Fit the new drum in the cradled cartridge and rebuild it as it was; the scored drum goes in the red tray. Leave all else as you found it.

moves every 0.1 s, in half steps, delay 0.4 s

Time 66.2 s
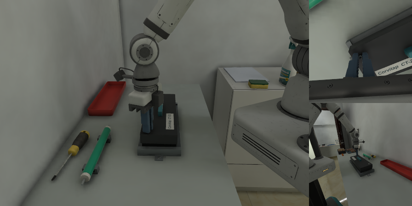C525 R492591390500600500536500593008e554463396

hold
hold
hold
R500500500500548498500
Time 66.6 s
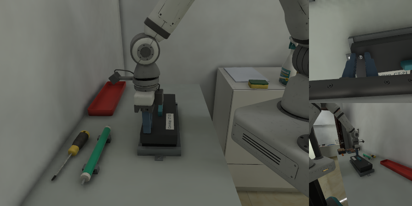C525 R492591390500600500513500599017e555463396

R500502500500594498500
R500502500500616500500
R502500502500618500500
R502500502500618500500
R500500500502618500500
R498500500502618500500
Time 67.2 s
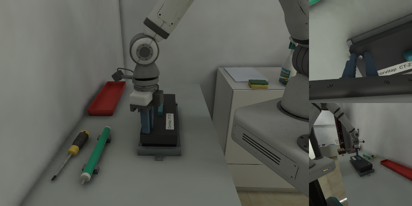C525 R492591390500600500535500594017e554463396

R500498500500620500500
R500500500500620500500
R500500500500618498500
R500500498500618498500
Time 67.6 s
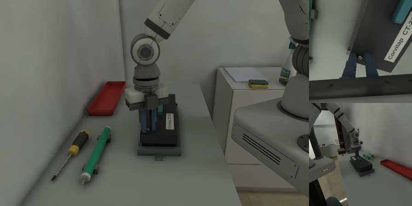C525 R492591391500600500596500526017e554463396

R500500500500620500500
R500500500500618500500
R500500500500618500500
R500498500500618500500
